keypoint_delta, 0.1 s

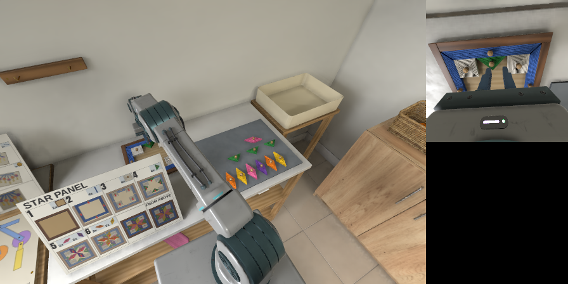R -320 744 673, 0 100 0, 89 0 46, 24. Base. Camera 798, 0 75 66, 100 0 0

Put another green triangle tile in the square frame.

R546488490499500501499500501 B500500500
